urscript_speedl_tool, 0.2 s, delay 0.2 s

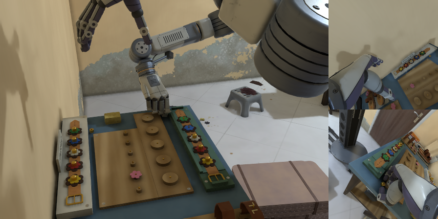R -23 557 982, 0 100 0, 47 0 -88, 12, tips 17 28 107, 17 66 108, 6 43 74, -10 40 66, -21 39 59. L -93 191 625, 0 100 0, 99 0 14, 96, tips 15 12 123, 21 -106 124, 4 -106 125, -13 -107 122, -28 -104 102. Base. Camera 546, -1 48 88, 100 1 0

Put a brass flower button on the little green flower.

speedl(in_tool([0.000, 0.000, 0.000, 0.00, 0.00, 0.00]), a=5) # right
rq_move(244) # right
set_thumb([0.003, 0.013, -0.003]) # right
set_index([0.003, -0.011, 0.000]) # right
set_middle([0.000, 0.000, 0.000]) # right
set_ring([0.000, 0.000, 0.000]) # right
set_little([0.000, 0.000, 0.000]) # right
speedl(in_tool([0.000, 0.000, 0.000, 0.00, 0.00, 0.00]), a=5) # left
rq_move(0) # left
set_thumb([0.000, 0.000, 0.000]) # left
set_index([0.000, 0.000, 0.000]) # left
set_middle([0.000, 0.000, 0.000]) # left
set_ring([0.000, 0.000, 0.000]) # left
set_little([0.000, 0.000, 0.000]) # left
set_base([0.000, 0.000, 0.00])
